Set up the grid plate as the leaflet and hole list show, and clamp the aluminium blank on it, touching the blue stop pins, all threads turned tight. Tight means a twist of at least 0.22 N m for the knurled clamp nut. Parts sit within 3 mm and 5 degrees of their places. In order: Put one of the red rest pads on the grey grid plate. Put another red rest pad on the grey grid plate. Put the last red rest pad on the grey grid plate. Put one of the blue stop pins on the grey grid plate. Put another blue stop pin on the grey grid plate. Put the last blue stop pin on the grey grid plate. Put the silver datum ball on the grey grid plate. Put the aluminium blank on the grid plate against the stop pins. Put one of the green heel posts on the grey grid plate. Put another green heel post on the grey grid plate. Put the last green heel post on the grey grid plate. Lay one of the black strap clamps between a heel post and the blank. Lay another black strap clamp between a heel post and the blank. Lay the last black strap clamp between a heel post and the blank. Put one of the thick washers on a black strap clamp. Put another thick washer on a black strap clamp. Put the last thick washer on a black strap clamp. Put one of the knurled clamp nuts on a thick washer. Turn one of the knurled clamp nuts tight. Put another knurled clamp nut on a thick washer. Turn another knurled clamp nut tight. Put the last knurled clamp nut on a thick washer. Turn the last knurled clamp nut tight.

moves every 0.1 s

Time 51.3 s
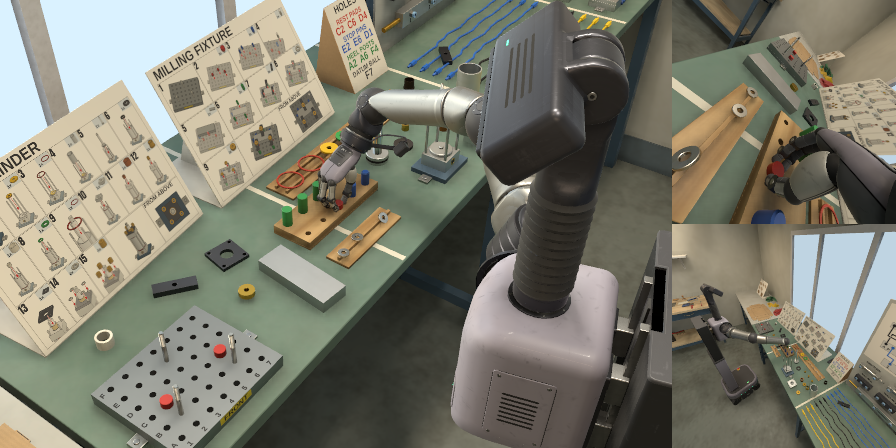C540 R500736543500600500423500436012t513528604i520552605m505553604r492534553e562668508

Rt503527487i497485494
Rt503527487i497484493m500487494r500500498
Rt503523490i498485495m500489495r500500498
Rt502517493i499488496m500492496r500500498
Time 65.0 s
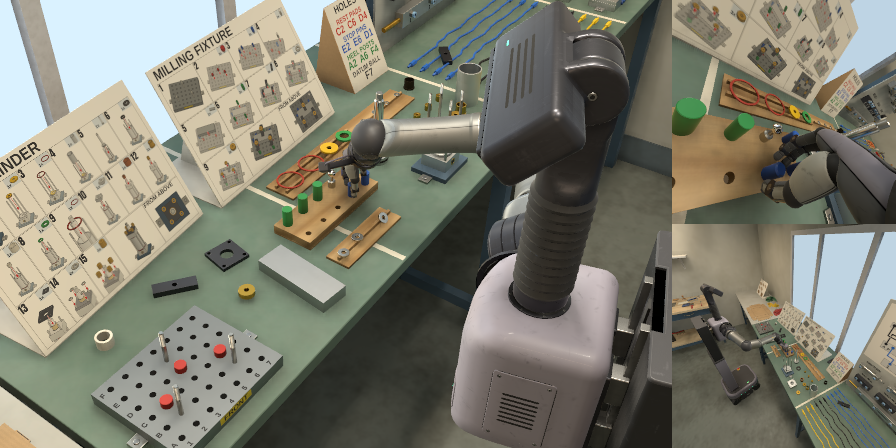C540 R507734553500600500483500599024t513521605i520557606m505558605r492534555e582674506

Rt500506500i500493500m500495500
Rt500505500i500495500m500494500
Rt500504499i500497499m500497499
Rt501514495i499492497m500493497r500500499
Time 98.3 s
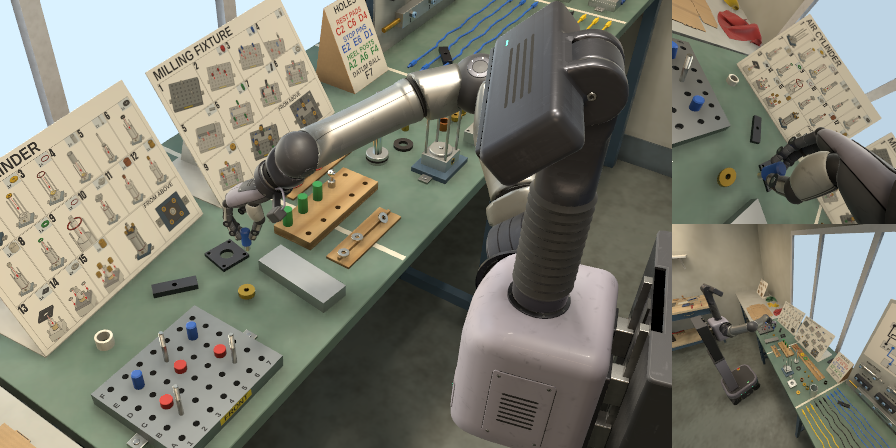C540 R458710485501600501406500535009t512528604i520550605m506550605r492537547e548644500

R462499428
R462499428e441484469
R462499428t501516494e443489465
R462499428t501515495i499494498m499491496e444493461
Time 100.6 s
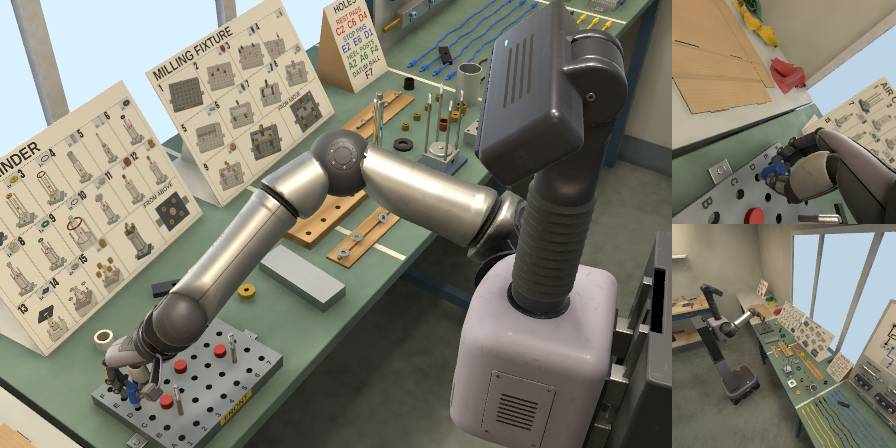C540 R425727423499600500406499535009t512528604i520550605m505549605r492537547e501651458

R502500500500500503500
R502501500501500503500
hold
R501502499
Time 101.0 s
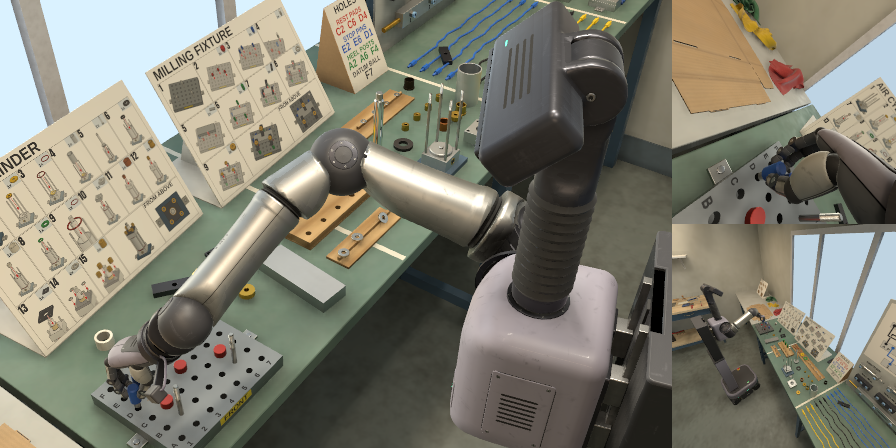C540 R425728423497600500406497535009t512528604i520550605m505549605r492537547e501651458

R501503499500500501500
R501505499
R501505500
R501505500
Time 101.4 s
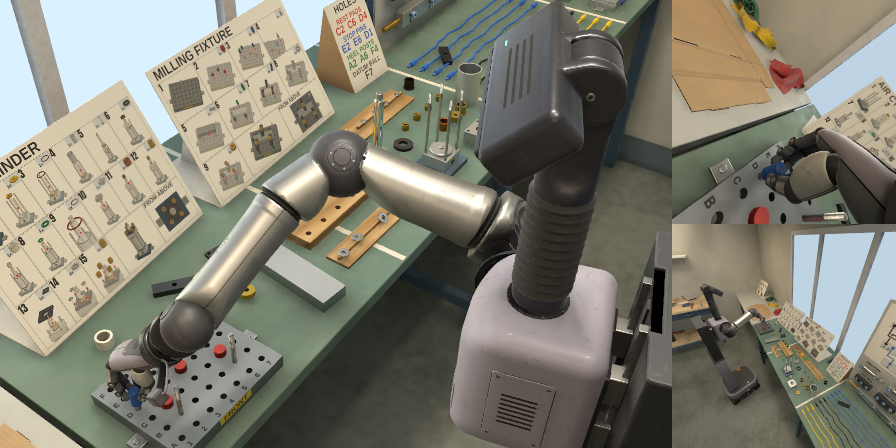C540 R425729423496600500406496535009t512528604i520550605m505549605r492537547e501651458

hold
R500502499
hold
hold
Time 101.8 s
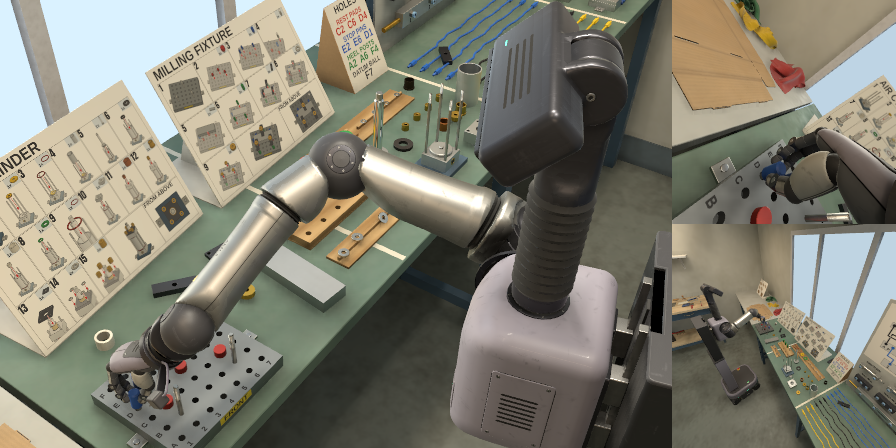C540 R425730423496600500406496535009t512528604i520550605m505549605r492537547e501652458

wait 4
R501501499
R501503499
R501504499
R501504500t501511497i499495498m500493497
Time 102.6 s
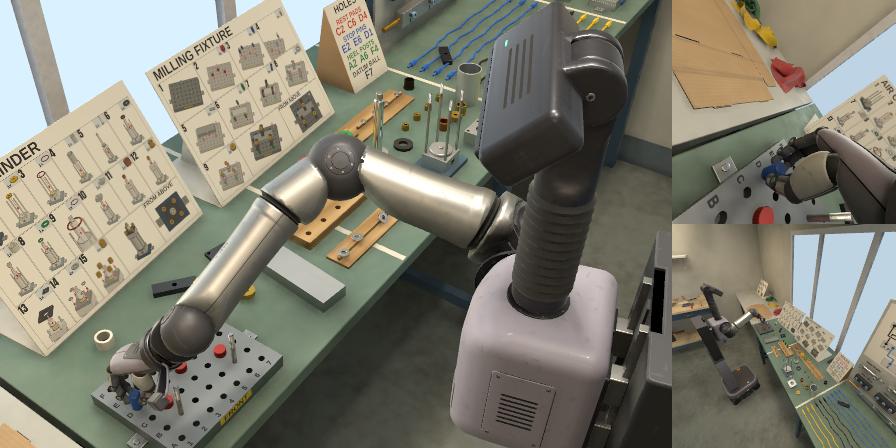C540 R425731423496600500406496535009t512528604i520550605m505549605r492537547e500652458

R501503500t500504499i500498499m500498499
Rt500499500i500501500m500501500
Rt500498500i500503500m500502500
Rt500497500i500504500m500503500
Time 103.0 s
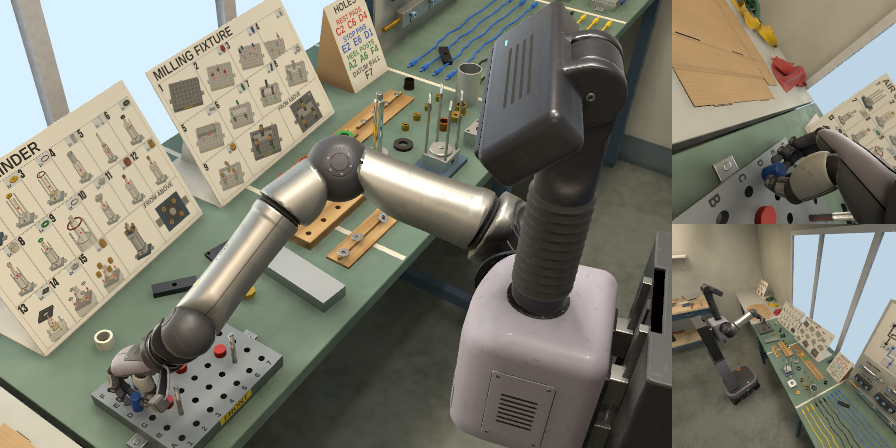C540 R425732423496600500406496535012t512526604i520552605m505551605r492537547e500653458

Rt500496500i500504500m500504500
Rt500495500i500506500m500507500r500499504
Rr500497505
Rr500498506
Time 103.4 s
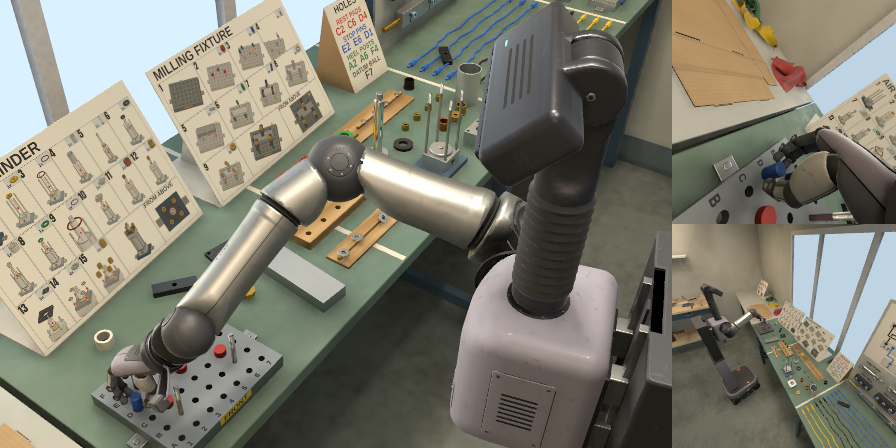C540 R425732423496600500406496535023t512521604i520557605m505557605r492535550e500653458

Rr500499505
Rr500500504
hold
hold
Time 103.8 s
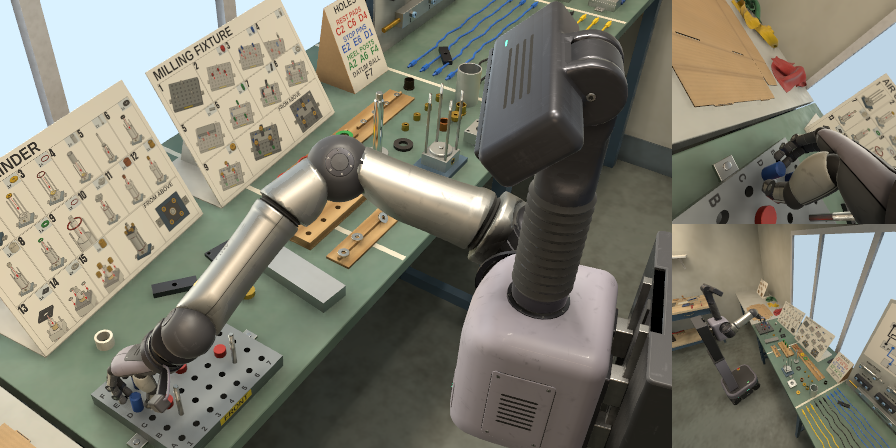C540 R425732423496600500406496535025t512521604i520558605m505559605r492534555e500653458

R502491501500500499500
R503482505500500498500
R509470516500500497500
R516462528500500497500e521476529
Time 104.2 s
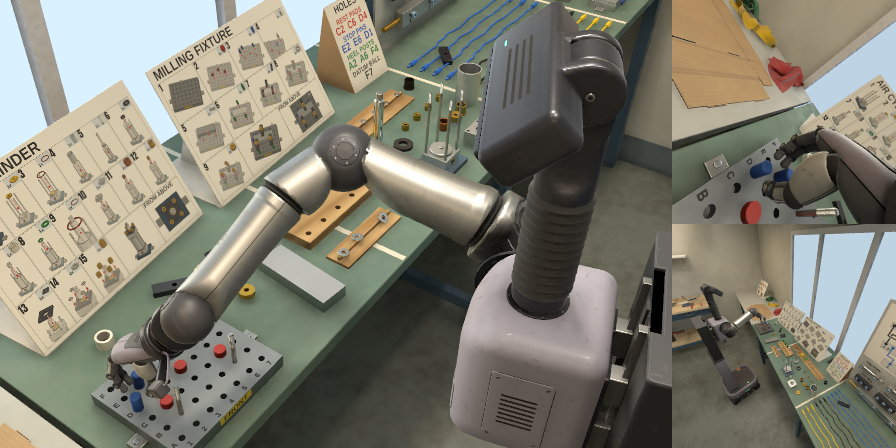C540 R427726426498600500406498535025t512521604i520559605m505559605r492534555e502650460

R524460543e531474542
R530464554
R535474562500500499500
R537485566
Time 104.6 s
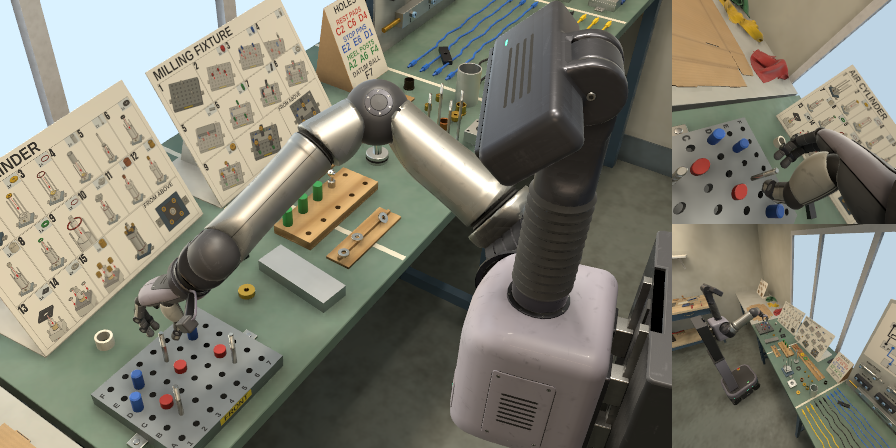C540 R436715444499600500406499535025t512521604i520559605m505559605r492534555e513641474

R539494568e550496549
R539500569e552504548
R539503570
R539504570
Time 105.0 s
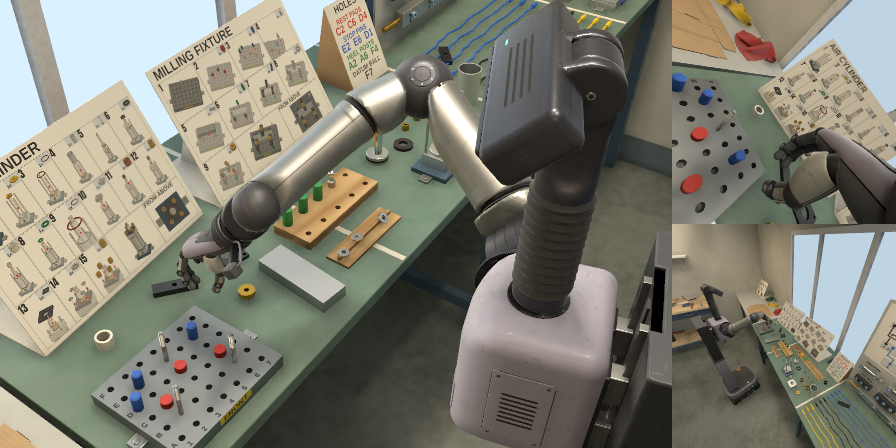C540 R448715468500600500406500535025t512521604i520559605m505559605r492534555e530641491

R539505569
R539505569e557520530
R539505569e558524526
R539505570e557529522
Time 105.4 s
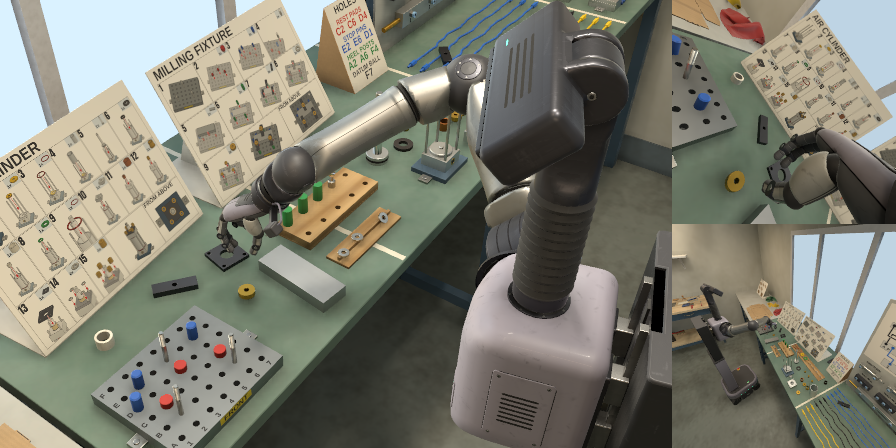C540 R461717492500600500406500535025t512521604i520559605m505559605r492534555e550647502

R538505570
R538505570
R538505570
R539505570
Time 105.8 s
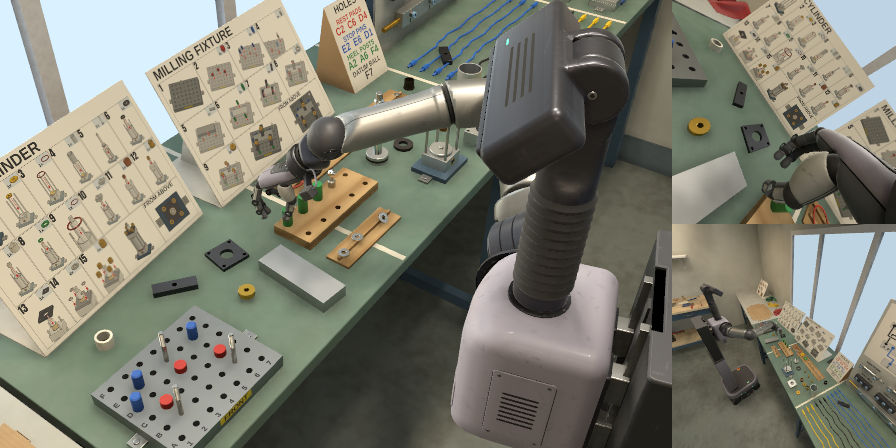C540 R473719516500600500406500535025t512521604i520559605m505559605r492534555e567657507

R539505570
R539505570
R538505570
R538505569
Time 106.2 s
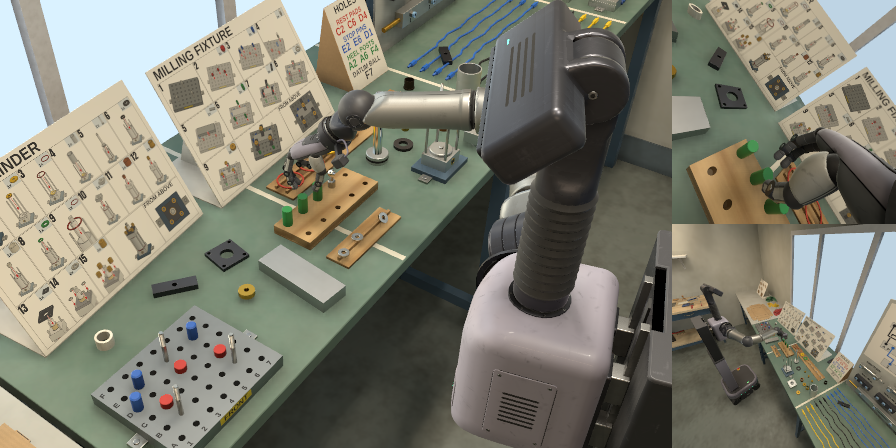C540 R486721540500600499406500535025t512521604i520559605m505559605r492534555e577666507

R535507564
R531508556
R522509540
R513508525
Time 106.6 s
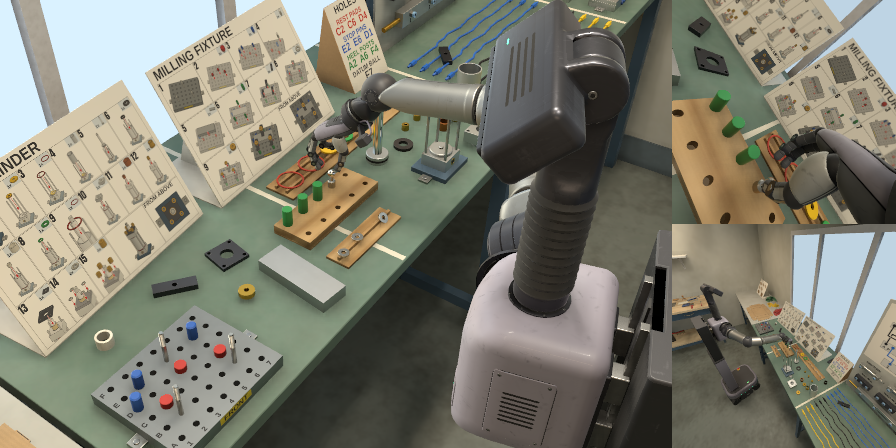C540 R495724558500600499406500535025t512521604i520559605m505559605r492534555e576667507

R506506512
hold
hold
hold
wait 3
